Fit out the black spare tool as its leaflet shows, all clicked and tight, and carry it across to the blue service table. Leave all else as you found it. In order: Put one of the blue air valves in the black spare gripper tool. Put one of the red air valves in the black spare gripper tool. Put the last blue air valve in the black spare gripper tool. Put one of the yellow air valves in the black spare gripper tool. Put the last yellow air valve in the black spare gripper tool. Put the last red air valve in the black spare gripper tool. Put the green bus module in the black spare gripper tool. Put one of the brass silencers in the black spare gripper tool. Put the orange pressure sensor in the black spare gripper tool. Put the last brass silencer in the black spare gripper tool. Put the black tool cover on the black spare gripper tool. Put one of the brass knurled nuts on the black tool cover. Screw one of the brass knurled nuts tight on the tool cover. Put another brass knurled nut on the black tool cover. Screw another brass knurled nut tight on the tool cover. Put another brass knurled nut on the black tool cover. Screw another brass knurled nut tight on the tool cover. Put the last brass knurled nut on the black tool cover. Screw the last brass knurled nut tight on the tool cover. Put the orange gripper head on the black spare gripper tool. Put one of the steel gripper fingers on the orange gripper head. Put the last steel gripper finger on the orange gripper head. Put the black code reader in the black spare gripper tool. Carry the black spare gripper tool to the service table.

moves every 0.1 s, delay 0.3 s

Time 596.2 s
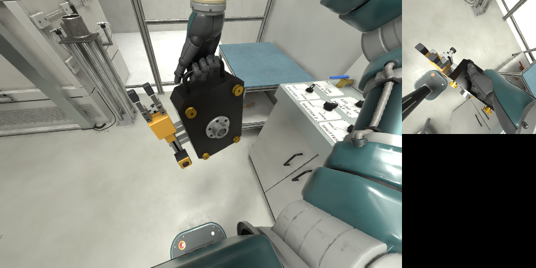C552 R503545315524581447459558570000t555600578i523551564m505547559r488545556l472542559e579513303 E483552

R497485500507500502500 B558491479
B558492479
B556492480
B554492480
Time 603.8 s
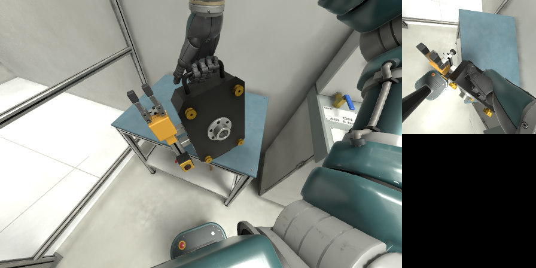C552 R502545315524581446460559570000t555600578i523551564m505547559r488545556l472542559e580513306 E483552

R500485500 B543548458
B539543462
B533537467
R500485497507500503500 B525529474
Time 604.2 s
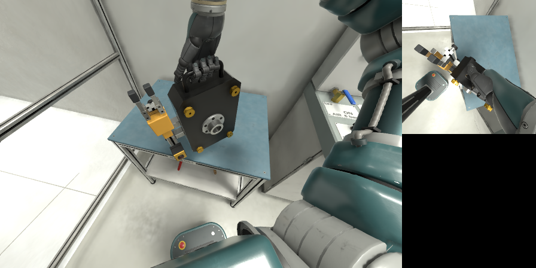C553 R503545316523581446459559570000t555600578i523551564m505547559r488545556l472542559e582513305 E483552

R500485497 B517520482
B508510491
B503506495
R498486501507500501500 B504512492
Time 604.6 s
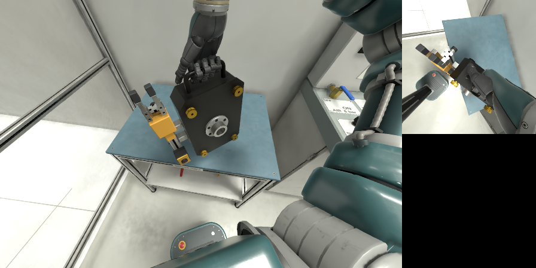C553 R504545315523581446458559569000t555600578i523551564m505547559r488545556l472542559e582513304 E483552

B510524483
B516537475
B520548468
B524556463
